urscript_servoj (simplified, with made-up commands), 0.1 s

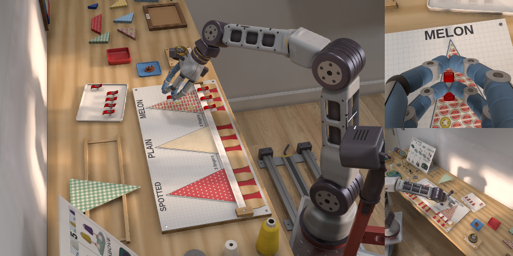R joints 18 6 98 30 52 33, 872 -79 84, 53 24 -81, 43 -90 1, 0, tips 18 -6 147, 18 6 147, -18 9 147, -18 -9 147. Torso joints 91. Base. Camera 364 1131 1074, 25 -71 -66, -94 -34 1
servoj([0.3126, 0.0986, 1.7139, 0.5250, 0.9081, 0.5748])
rq_move(255)
set_thumb([0.018, -0.006, 0.147])
set_index([0.018, 0.006, 0.147])
set_middle([-0.018, 0.009, 0.147])
set_ring([-0.018, -0.009, 0.147])
set_torso([0.091])
set_base([0.000, 0.000, 0.0000])

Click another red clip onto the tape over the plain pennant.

servoj([0.3470, -0.0135, 1.8388, 0.5513, 0.9490, 0.4892])
set_thumb([0.018, -0.002, 0.145])
set_index([0.018, 0.000, 0.144])
set_middle([-0.018, 0.002, 0.145])
set_ring([-0.018, -0.003, 0.145])
set_base([0.000, 0.000, 0.0005])
